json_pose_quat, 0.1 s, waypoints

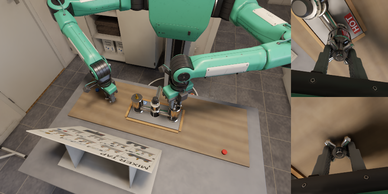R 563 -259 30, 0 0 -100, -43 -90 0, 32. L 582 88 139, 0 0 -100, -71 71 0, 32. Base. Camera 993 107 730, -56 -21 -80, -30 95 -4
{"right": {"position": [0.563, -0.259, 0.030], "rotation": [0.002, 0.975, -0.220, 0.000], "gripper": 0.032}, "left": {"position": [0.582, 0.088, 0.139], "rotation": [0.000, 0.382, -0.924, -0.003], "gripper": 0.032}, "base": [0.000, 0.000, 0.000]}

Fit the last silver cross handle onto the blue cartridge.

{"right": {"position": [0.563, -0.259, 0.031], "gripper": 0.022}, "left": {"position": [0.582, 0.088, 0.140], "rotation": [0.000, 0.387, -0.922, -0.002], "gripper": 0.045}}
